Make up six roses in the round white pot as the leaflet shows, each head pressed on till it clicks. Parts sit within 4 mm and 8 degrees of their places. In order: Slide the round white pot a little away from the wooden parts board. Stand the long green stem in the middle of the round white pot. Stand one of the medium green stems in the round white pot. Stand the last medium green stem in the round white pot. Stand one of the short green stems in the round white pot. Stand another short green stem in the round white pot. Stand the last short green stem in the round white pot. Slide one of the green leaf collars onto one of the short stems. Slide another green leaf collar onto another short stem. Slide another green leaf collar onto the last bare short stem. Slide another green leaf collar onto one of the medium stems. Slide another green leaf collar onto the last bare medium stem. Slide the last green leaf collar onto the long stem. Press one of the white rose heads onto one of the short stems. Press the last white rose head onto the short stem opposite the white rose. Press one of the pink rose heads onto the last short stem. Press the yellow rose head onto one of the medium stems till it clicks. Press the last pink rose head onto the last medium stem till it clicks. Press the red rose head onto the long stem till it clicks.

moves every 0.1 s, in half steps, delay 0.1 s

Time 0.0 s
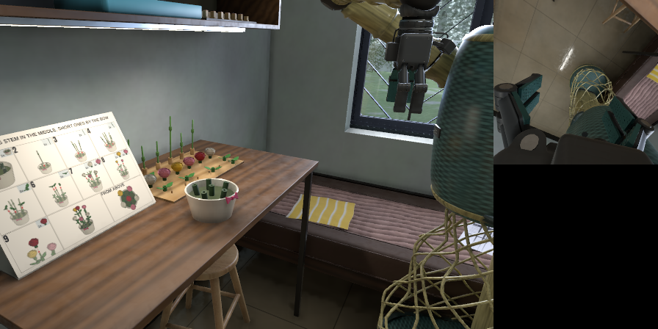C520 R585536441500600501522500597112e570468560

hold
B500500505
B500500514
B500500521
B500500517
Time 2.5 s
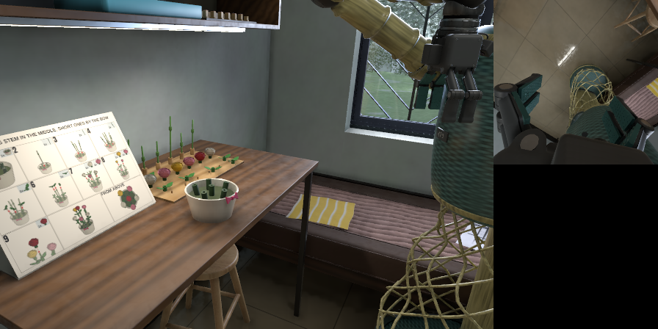C520 R597536421500600501501499600112e558468534

B500500517
B500500518
B500500517
B500500516
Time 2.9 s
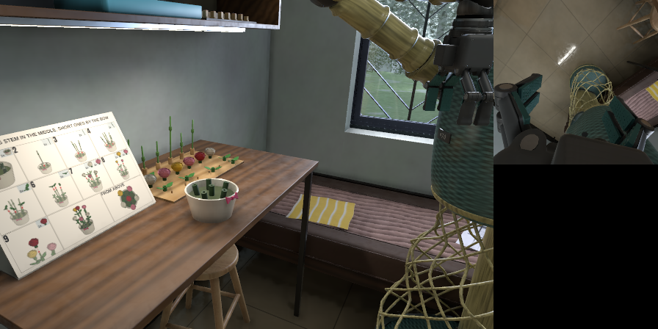C520 R600536417500600500497500600112e556468529

B500500515
B500500515
B500500514
B500500512
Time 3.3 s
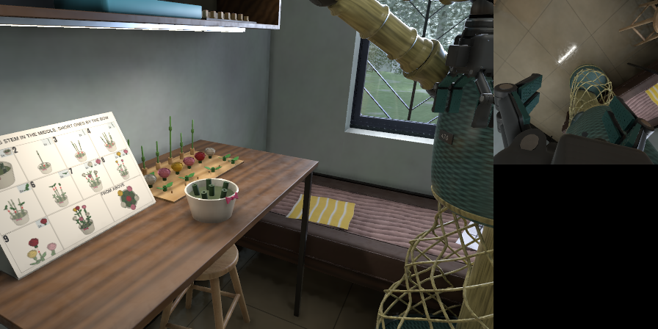C520 R604536413500600500492500600112e554468523

B500500511
B500500510
B500500509
B500500507
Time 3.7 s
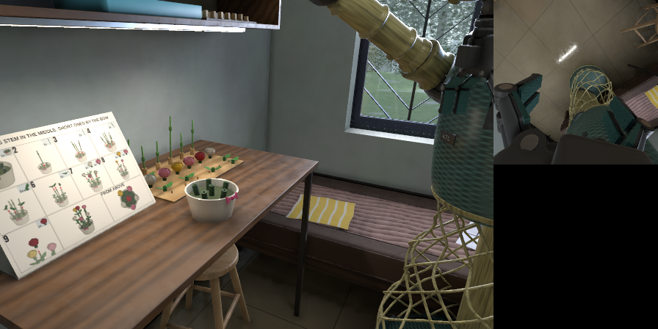C520 R606536411500600500489499599112e553468519

B500500506
B500500504
B500500503
hold
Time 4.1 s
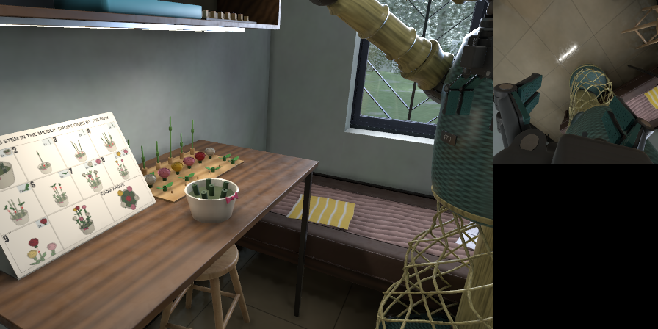C520 R607536410500600500487499599112e552468516

hold
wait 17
R500500498
R499502496498504500500
R495502491494506499500
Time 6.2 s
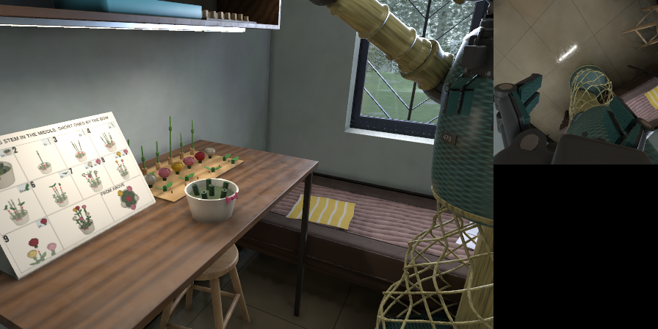C520 R607536409500600500488500599112e552468516

R494502489492508501500
R492504485490510500500
R491504480488512498500
R489504476484514498500
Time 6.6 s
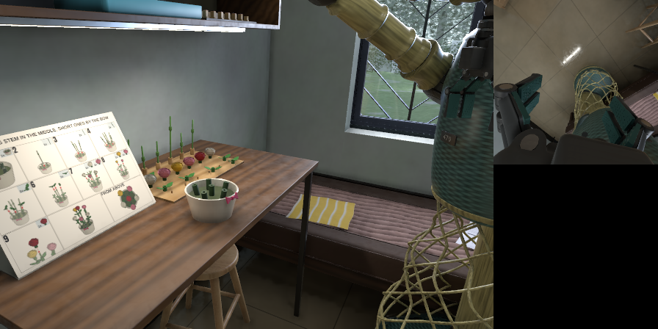C520 R606536407499600495493505600112e552468517

R486504476482516497500
R486502472480518497500
R484500469478520497500
R483500465476520496500
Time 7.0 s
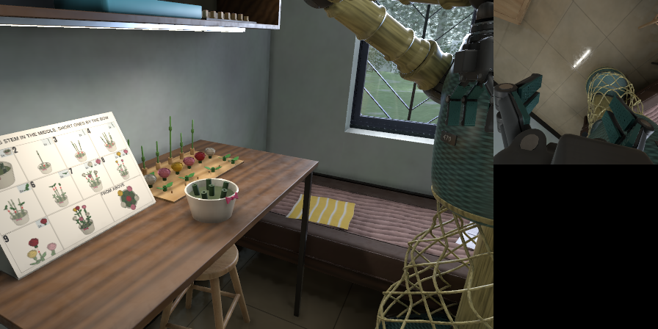C520 R603537400500598481507519598112e550469520

R481498465473520494500
R479496462471522492500
R480494460469524489500
R480490460468524487500
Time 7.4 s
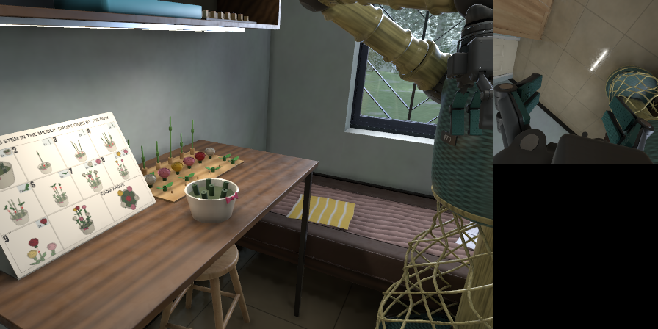C520 R599537393500593464522535591112e549471523

R482486461466522485500e488516526
R481482463466522483500e490514527
R481478465465520478500e490516529
R483476465463518476500e489518531
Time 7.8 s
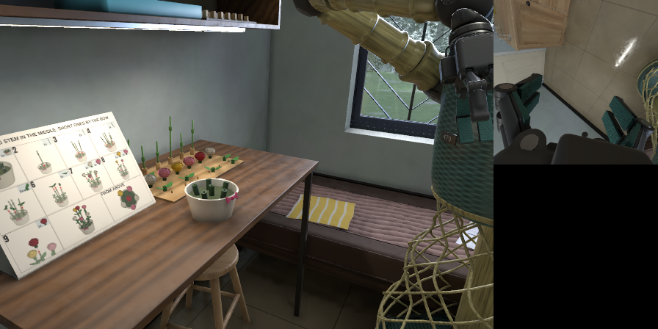C520 R595534385501582443541551576112e547474528

R486472470463516474500e489518533
R489468476464514472500e489520533
R493464481464510470500e487522534
R498464486465506466500e487524534
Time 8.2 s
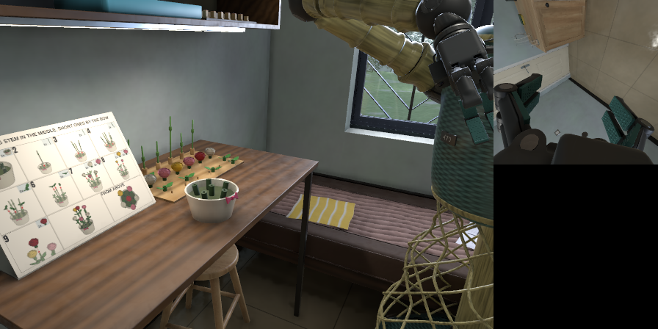C520 R592528378507564424560559555112e544478534

R501464492465502464500e488524537
R506462501467498463500e488526537
R511460510470492461500e488528539
R515460519471488463500e488530537
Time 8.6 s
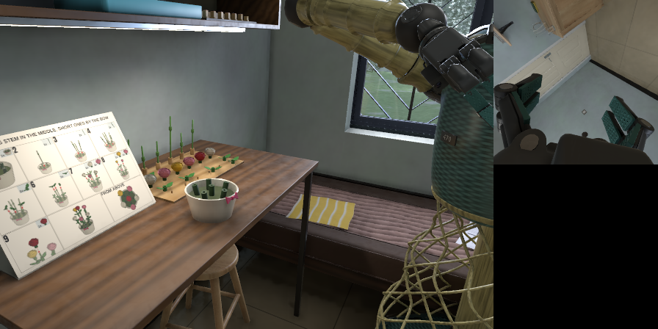C520 R591520376518540410576553539112e542482541

R514460524471484465500e490530539
R516458531472476469500e490532537
R516456541471468475500e488538539
R508456544472468486500e489538533
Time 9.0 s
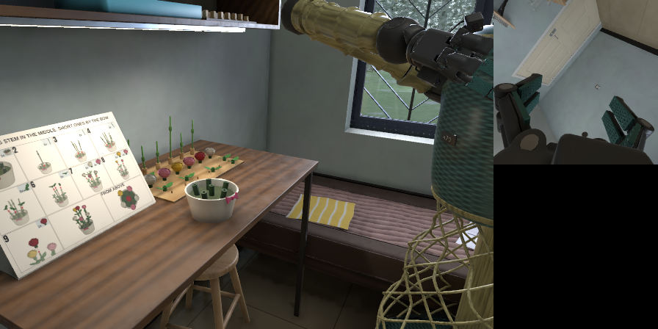C520 R595512381535515408583541538112e540488549

R498462542474472500500e492536529
R492470539474472510500e490540525
R484478536475474518500e489542521
R476488535476476525500e491538519
